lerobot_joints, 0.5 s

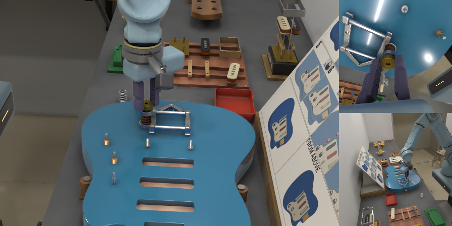R joints 16 27 20 122 -26 39 -123, 475 1 98, 0 0 -100, -78 -62 0, 22. Torso joints 525. Base. Camera 525 -871 583, 0 87 -50, 100 2 4
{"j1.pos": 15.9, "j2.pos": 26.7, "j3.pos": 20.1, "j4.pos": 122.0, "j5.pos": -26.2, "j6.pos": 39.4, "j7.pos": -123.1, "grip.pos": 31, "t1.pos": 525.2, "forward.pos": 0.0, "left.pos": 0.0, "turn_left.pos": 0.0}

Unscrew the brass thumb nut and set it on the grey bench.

{"j1.pos": 19.8, "j2.pos": 27.8, "j3.pos": 24.9, "j4.pos": 121.3, "j5.pos": -30.3, "j6.pos": 40.8, "j7.pos": -138.1, "grip.pos": 52, "t1.pos": 525.3, "forward.pos": 0.0, "left.pos": -0.2, "turn_left.pos": 0.0}
